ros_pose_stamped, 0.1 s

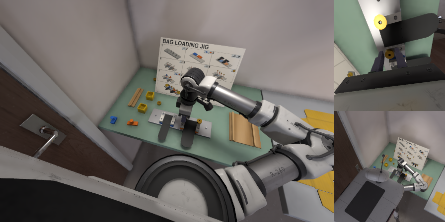R 582 28 878, -1 1 -100, -100 3 1, 30. Base. Camera 241 20 1375, 57 16 -81, 27 -96 0
pose: {position: {x: 0.5815, y: 0.0284, z: 0.8785}, orientation: {x: -0.696, y: 0.718, z: 0.005, w: 0.000}}
gripper: {position: 0.0302}
base: {forward: 0.0000, left: 0.0000, turn_left: 0.000}

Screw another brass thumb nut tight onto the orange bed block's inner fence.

pose: {position: {x: 0.5814, y: 0.0286, z: 0.8785}, orientation: {x: -0.865, y: 0.501, z: 0.005, w: -0.002}}
base: {forward: 0.0001, left: 0.0001, turn_left: 0.000}
